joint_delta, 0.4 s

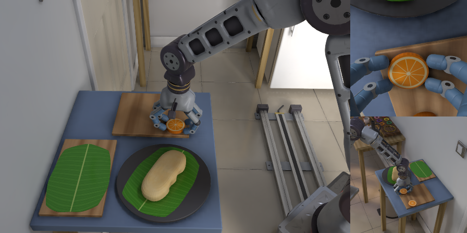R joints 75 22 111 1 44 -26, 456 -495 14, 2 -5 -100, 65 -76 5, 47, tips 18 -32 132, 18 31 132, -18 31 132, -18 -31 132. Torso joints 233. Base. Camera 888 32 697, -46 -56 -69, -77 63 0

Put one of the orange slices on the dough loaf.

R500517480500530500499t500500499i500502498m500502498r500498499 B500500500
